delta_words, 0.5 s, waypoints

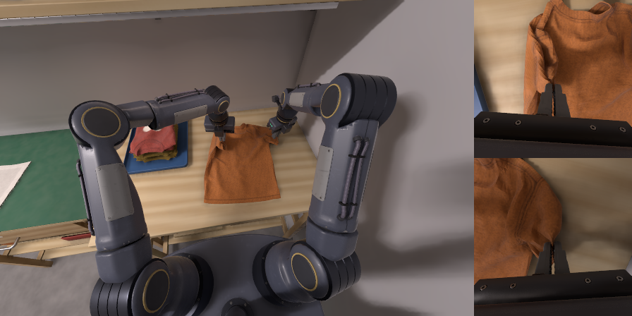R 177 602 557, -8 98 15, 89 0 46, 4. L -63 569 512, 2 98 17, 100 0 -8, 2. Base. Head -7 54. Camera 1451, 0 81 58, 100 0 0

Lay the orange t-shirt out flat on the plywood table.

R right 1 up 1 away 2 ccw 1 open 1 L left 4 up 6 away 4 cw 2 close 2 B501500500
